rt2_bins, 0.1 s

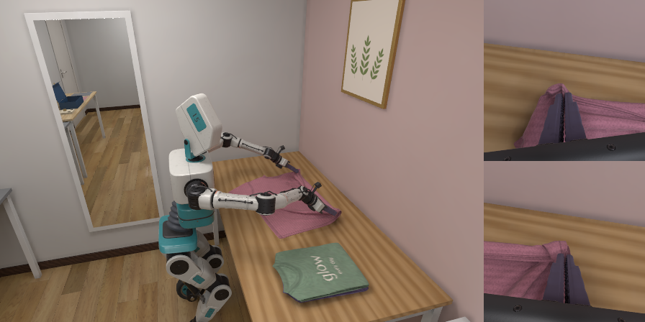R 772 -204 64, 79 2 -62, 2 -100 -1, 4. L 767 318 62, 78 1 -62, 17 -96 20, 4. Base. Camera -3 -1457 1050, 19 88 -43, 97 -23 -3

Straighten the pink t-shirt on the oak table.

0 128 128 127 128 128 128 253 129 128 127 128 128 128 251 128 128 128
